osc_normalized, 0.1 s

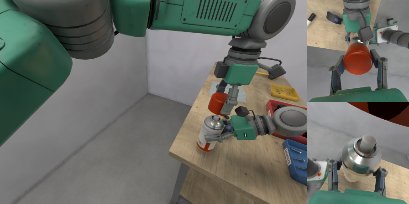R 454 -155 1018, 17 85 -50, 98 -20 0, 67. L 451 -161 1149, 0 0 -100, -100 0 0, 63. Base. Camera 132 6 1366, 80 13 -59, 15 -99 -1

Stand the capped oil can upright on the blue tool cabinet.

[0.000, 0.002, 0.000, 0.000, 0.000, 0.000, 0.22, 0.000, 0.000, 0.000, 0.000, 0.000, 0.000, -0.03, 0.000, 0.000, 0.000]
